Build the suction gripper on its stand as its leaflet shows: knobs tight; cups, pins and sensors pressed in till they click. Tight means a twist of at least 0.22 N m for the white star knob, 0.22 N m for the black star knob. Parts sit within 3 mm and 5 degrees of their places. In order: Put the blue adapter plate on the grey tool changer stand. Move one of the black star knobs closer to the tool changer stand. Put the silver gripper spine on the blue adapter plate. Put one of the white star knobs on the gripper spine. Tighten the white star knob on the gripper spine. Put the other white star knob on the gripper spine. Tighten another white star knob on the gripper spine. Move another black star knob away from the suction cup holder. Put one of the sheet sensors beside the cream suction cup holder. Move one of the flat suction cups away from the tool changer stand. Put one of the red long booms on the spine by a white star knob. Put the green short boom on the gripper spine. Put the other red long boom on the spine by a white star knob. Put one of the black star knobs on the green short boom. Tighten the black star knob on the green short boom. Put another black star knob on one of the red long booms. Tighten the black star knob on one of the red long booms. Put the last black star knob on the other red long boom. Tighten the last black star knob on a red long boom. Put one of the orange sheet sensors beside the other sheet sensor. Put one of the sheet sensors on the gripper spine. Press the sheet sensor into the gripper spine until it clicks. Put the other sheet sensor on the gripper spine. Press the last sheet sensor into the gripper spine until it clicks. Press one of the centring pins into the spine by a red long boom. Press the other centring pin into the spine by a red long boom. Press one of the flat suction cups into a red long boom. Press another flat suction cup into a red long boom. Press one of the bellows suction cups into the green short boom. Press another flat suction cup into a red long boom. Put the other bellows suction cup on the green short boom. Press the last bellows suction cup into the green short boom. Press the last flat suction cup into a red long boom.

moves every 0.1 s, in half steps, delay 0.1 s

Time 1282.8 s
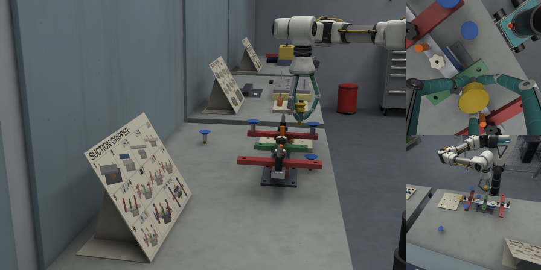C516 R582601642501600497525497403012t500487698i511506698m489506698e619536725

R497576480499486502500
R500564491499490502500
R502540496
hold
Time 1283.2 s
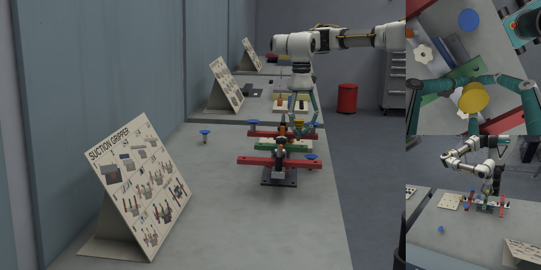C516 R581614639501600497533497406012t500487698i511506698m489506698e616542722

Rt500511497m518493493
hold
hold
R514504503502500501500
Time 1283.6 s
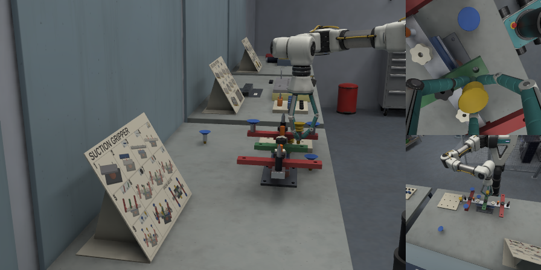C516 R581615639500600496533497406012t500487698i511506698m490507698e617544722

R526508506504500500500
R526510506
R517508502504500500500i481489492m516491493
R507510499
